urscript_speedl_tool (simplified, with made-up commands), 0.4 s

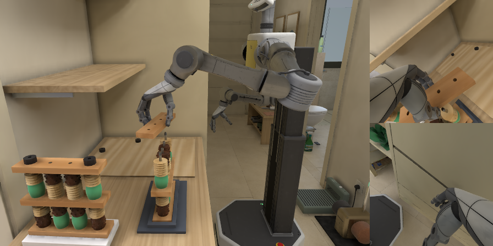R 249 558 1602, 38 93 0, -93 38 0, 104, tips 9 -10 133, 25 112 135, 7 113 135, -11 113 131. L -92 253 792, 0 100 1, 97 1 -26, 50, tips 13 -17 134, 25 -83 135, 6 -84 135, -12 -84 131. Base. Camera 1400, 0 31 95, 100 1 0

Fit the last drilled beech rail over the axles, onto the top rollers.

right: speedl(in_tool([0.000, 0.000, 0.000, 0.00, 0.00, 0.00]), a=5)
right: rq_move(0)
right: set_thumb([0.000, 0.000, 0.000])
right: set_index([0.000, 0.000, 0.000])
right: set_middle([0.000, 0.000, 0.000])
right: set_ring([0.000, 0.000, 0.000])
left: speedl(in_tool([-0.156, 0.032, -0.029, 0.00, 0.00, -0.49]), a=5)
left: rq_move(168)
left: set_thumb([0.000, 0.000, 0.000])
left: set_index([0.000, 0.000, 0.000])
left: set_middle([0.000, 0.000, 0.000])
left: set_ring([0.000, 0.000, 0.000])
set_base([0.000, 0.000, 0.000])
